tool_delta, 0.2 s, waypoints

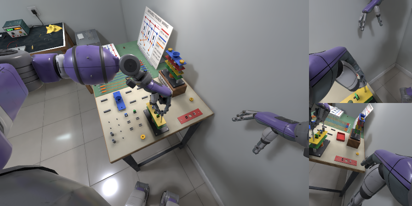R 322 405 155, -17 98 -3, -16 0 99, 96, tips 15 -12 123, 21 106 124, 4 106 125, -13 107 122. L 33 422 258, 7 91 -41, -99 0 -16, 2, tips 15 -34 124, 16 -57 126, 7 -45 63, -10 -42 56. Base. Camera 606, 0 82 58, 100 0 0

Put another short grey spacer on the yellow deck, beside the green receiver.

R500500500t500500500i500500500r500500500 L494500512500500500498t501487496i502513495m500500500r500501501 B500500500
